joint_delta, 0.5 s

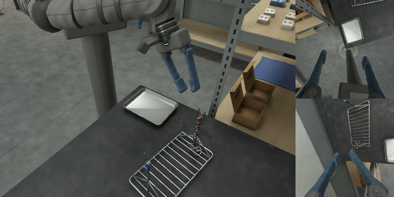R joints 97 -1 -83 57 -136 89 -75, 724 105 306, 51 17 -84, -80 -28 -53, 34. L joints 110 45 -78 121 -111 131 -147, 380 168 365, 0 0 -100, 0 -100 0, 124. Camera 1127 -221 704, -68 32 -66, 44 90 -1

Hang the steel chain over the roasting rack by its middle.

R525523500539511529502500
